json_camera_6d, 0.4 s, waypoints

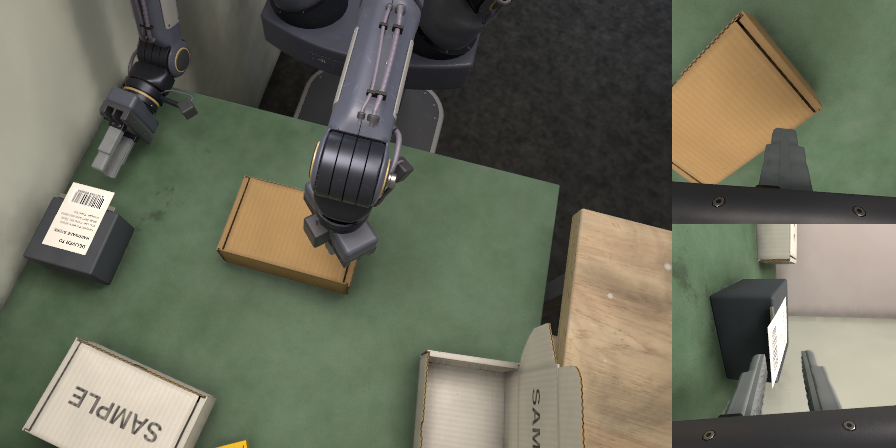R -385 -96 819, -37 91 -18, 2 -19 -98, 30. L -3 30 715, -8 39 92, 49 82 -31, 0. Base. Camera 1629, 1 -35 -93
{"right": {"position": [-0.385, -0.096, 0.819], "rotation": [0.930, 0.365, -0.051, 0.020, -0.190, -0.982], "gripper": 0.030}, "left": {"position": [-0.003, 0.030, 0.715], "rotation": [0.869, -0.425, 0.254, 0.489, 0.817, -0.306], "gripper": 0.000}, "base": [0.000, 0.000, 0.000]}

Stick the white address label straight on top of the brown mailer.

{"right": {"position": [-0.398, -0.101, 0.828], "rotation": [0.922, 0.365, -0.131, -0.028, -0.274, -0.961], "gripper": 0.030}, "left": {"position": [-0.003, 0.031, 0.715], "rotation": [0.869, -0.425, 0.253, 0.489, 0.817, -0.306], "gripper": 0.000}, "base": [0.000, 0.000, 0.000]}
